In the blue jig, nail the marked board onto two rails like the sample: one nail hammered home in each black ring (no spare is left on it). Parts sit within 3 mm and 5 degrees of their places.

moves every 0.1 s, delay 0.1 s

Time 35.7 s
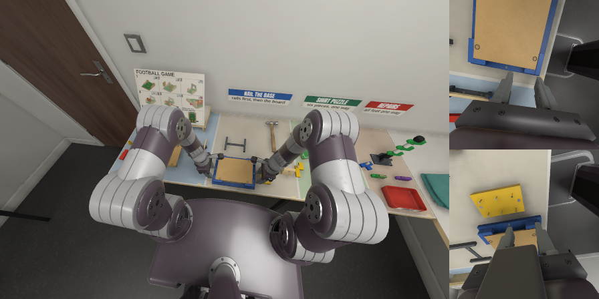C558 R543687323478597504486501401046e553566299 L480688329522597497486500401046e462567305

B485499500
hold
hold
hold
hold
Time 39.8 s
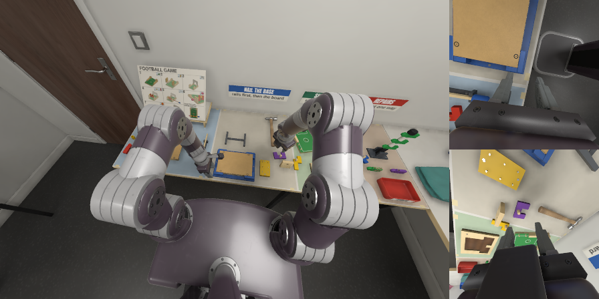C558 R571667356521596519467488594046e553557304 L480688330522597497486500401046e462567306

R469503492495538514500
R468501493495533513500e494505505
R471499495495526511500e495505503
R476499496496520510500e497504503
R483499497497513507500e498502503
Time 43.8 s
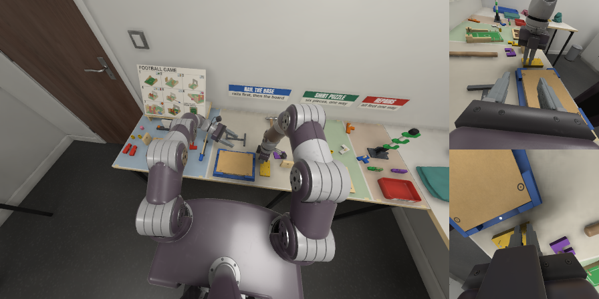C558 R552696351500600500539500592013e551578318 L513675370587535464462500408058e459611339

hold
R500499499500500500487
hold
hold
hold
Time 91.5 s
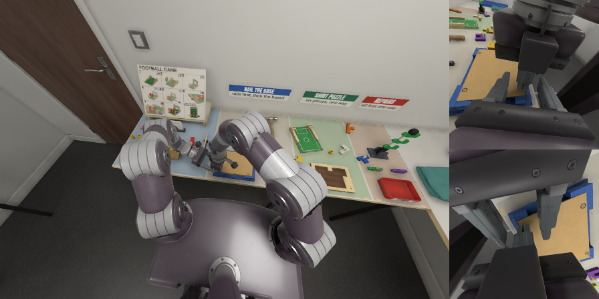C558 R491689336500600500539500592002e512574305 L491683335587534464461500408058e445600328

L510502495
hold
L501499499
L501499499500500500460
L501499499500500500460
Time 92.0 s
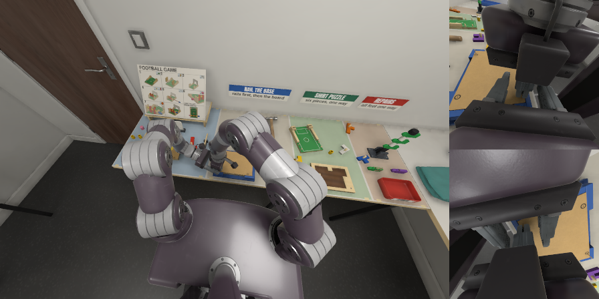C558 R491689336500600500539500592002e512574305 L494684334587534464462500408041e447601328

L501499499500500500460
hold
hold
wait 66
R501501499 L501501499
R501502499 L501502499
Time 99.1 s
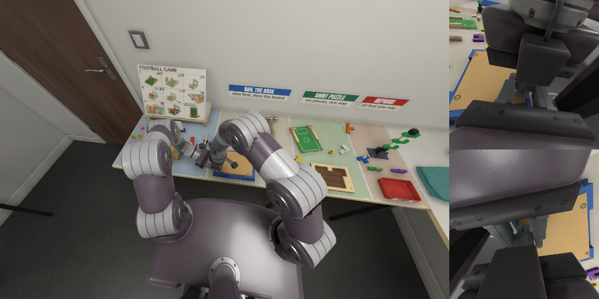C558 R491690336500600500539500592001e512574305 L494684334587534464462500408035e447601328

R501504500 L501504499
R501504500 L501505499
R501503499
hold
hold
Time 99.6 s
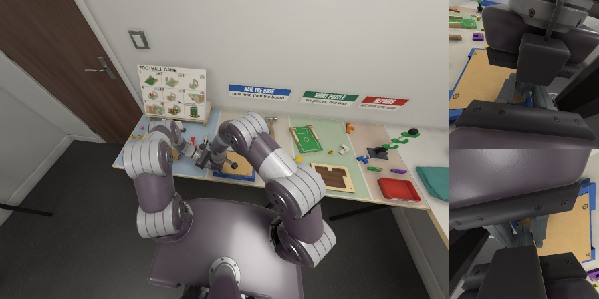C558 R491691336501600500539500592001e512575306 L494685334587534464462500408035e447602329

hold
hold
R501503499 L501503499
R501504499 L501504499
L501505499
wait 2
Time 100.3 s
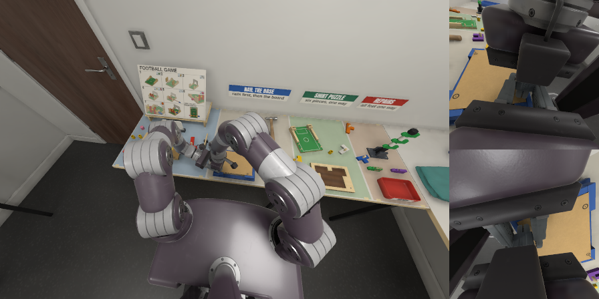C558 R491691337501600500539499592001e512576307 L494685335587533464462500408035e446603329

hold
R501504499
hold
R501506499 L501506499
R501507499 L501507499
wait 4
R501507499 L501508499
R501508499
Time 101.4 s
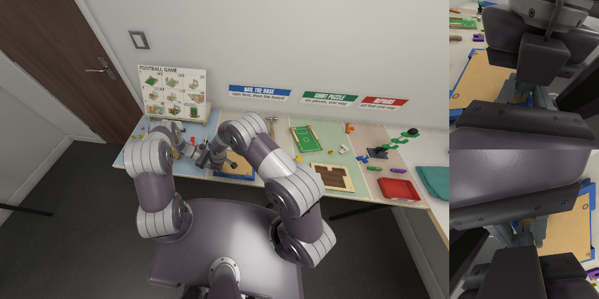C558 R491691337502600500539499592001e511576307 L494686335587533464462500408035e446603330

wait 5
R500504499 L501505499
R500502499 L500503499
hold
R500502499
hold
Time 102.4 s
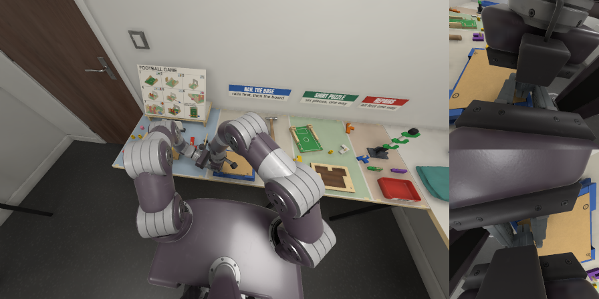C558 R491691337501600500539500592001e511576306 L494686334587534464462500408035e446603329

hold
hold
hold
L500503499500500501523
hold
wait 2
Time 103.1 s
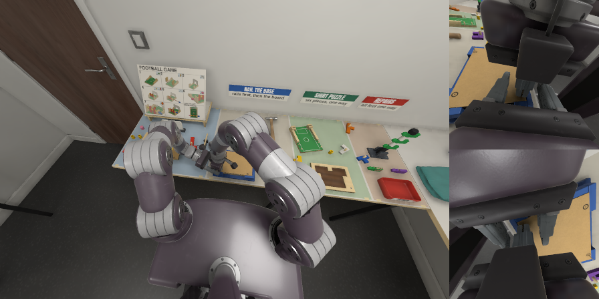C558 R491691336501600500539500592002e511575306 L494686334587534464462500408058e446603329

R500502499500500501513
hold
hold
hold
hold
hold
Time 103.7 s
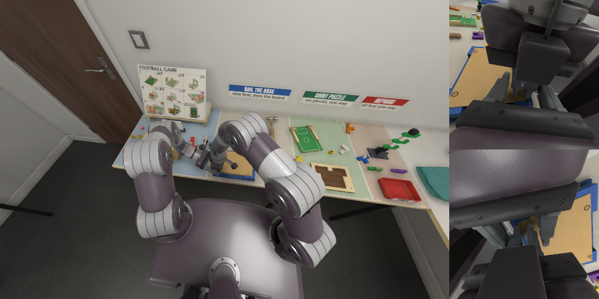C558 R491692336500600500539500592015e512576306 L494686334587534464462500408058e446603328

hold
R501500499 L501500499
hold
R501500499
L501499499
hold
R501497499 L497498501
R501489499 L485492506
R502479500 L473486510
R508471501 L468484512
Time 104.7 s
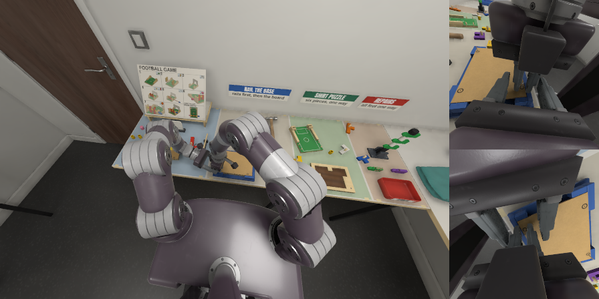C558 R491688336500600500539500592015e513572305 L488684336587534464462500408058e442601328

R518472503 L472486510
R534484506 L484492505
R547496509500500499500
R553502510 L501499500
R554503510
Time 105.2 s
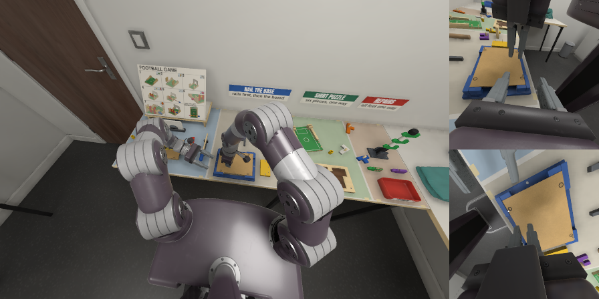C558 R510681340500600500539500592015e525565305 L480680340587534464462500408058e438600328

R553503510
R553502510
R554502510
R554503510
R553503510
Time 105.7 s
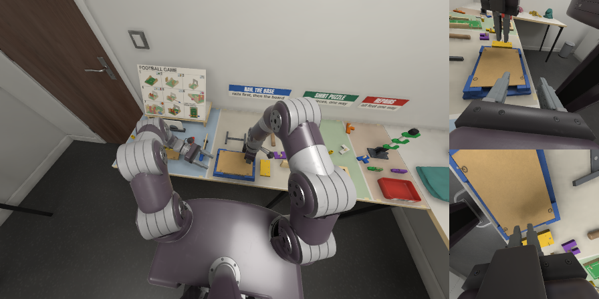C558 R537682345499600500539500592015e542566310 L480680340587534464462500408058e438600328

R553503510
R551504509
R543509507
R528521505
R513527502
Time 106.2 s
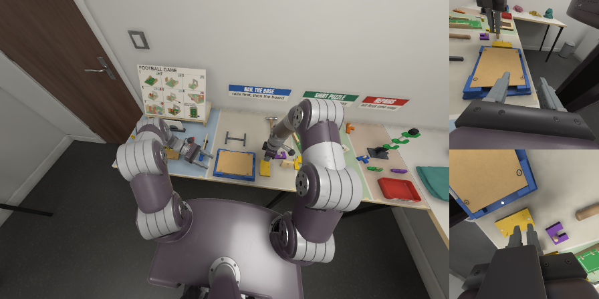C558 R559687350499600500539501592015e555571314 L480680340587534464462500408058e437600328

R504517500
R501505499
hold
hold
hold
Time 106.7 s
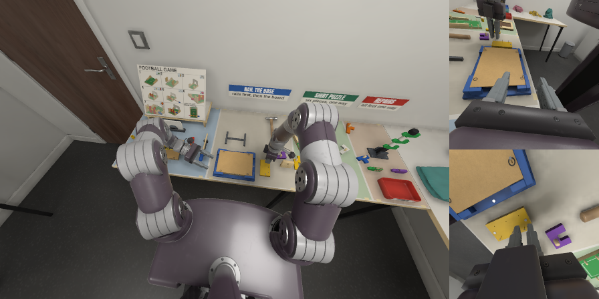C558 R560692350500600500539500592015e556574316 L480680340587534464462500408058e438600328

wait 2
R500509499
R499517499
R499514499
R500504500501500500500
hold
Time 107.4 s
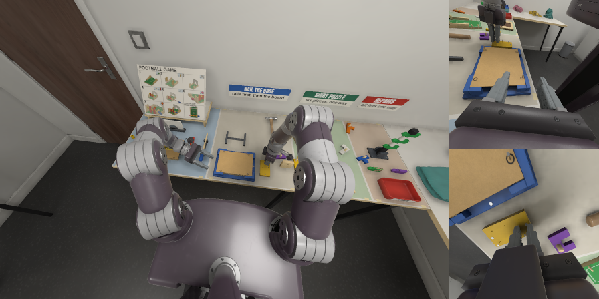C558 R560697350500600500539500592015e556578317 L480680340587534464462500408058e438600328

hold
hold
R500500499500500500485
hold
hold
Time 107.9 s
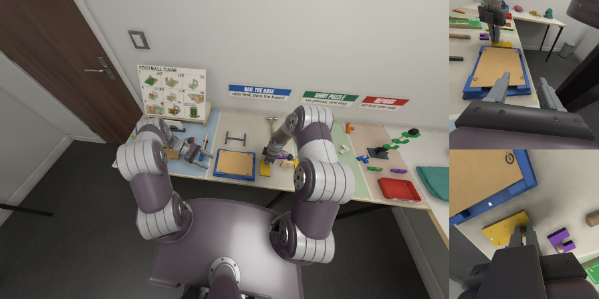C558 R560697350500600501539499592002e556578318 L480680340587534464462500408058e438600328

hold
hold
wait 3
R500487499 L504499519
R499474500 L507499540
R490468503 L508499549
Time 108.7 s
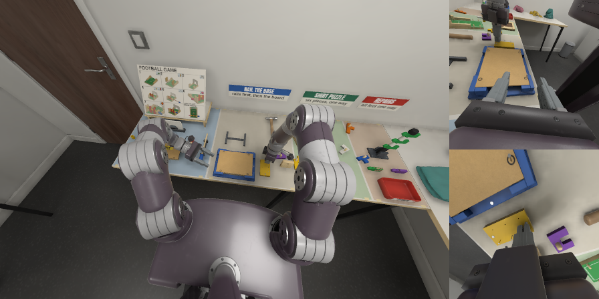C558 R560692350500600501539499592002e556574316 L481680348587534463461499408058e439603331

R479471506 L508499550501500500500
R464481509 L508498550
R453492512 L508498546
R448497514 L506499529
R447497514
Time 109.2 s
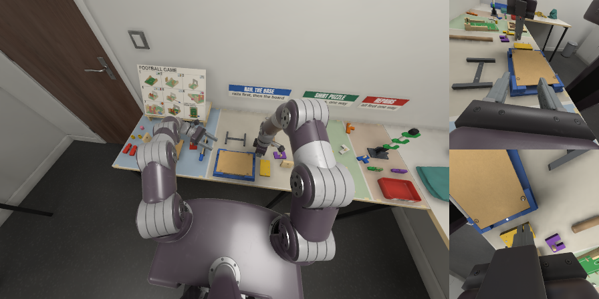C558 R541683355501600500539499592002e544570314 L485680371586535463460500408058e443617339

R447497513
R447497513
R447497514
R448498514
R450500513
